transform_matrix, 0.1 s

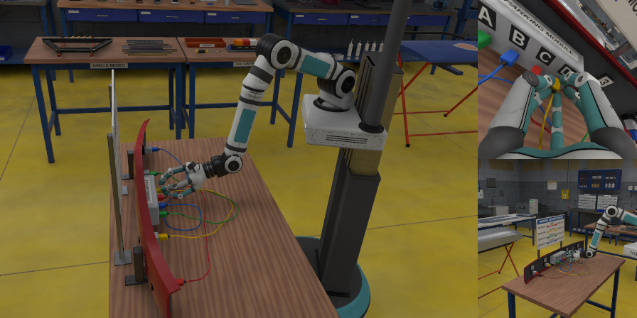R 646 370 81, 89 31 -33, 21 -93 -29, 22, tips 0 -19 147, 18 -6 147, 11 15 147, -12 15 146, -19 -6 146. Base. Camera 346 1569 910, 3 -87 -50, -99 -8 7
matrix: 0.398 0.215 0.892 0.646 -0.184 -0.934 0.307 0.370 0.899 -0.286 -0.332 0.081; gripper: 0.022; thumb: 0.000 -0.019 0.147; index: 0.018 -0.006 0.147; middle: 0.011 0.015 0.147; ring: -0.012 0.015 0.146; little: -0.019 -0.006 0.146
base: 0.000 0.000 0.000

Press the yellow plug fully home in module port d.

matrix: 0.375 0.221 0.900 0.662 -0.196 -0.930 0.311 0.376 0.906 -0.293 -0.306 0.087; gripper: 0.021; index: 0.019 -0.006 0.147; ring: -0.010 0.015 0.147; little: -0.018 -0.005 0.147
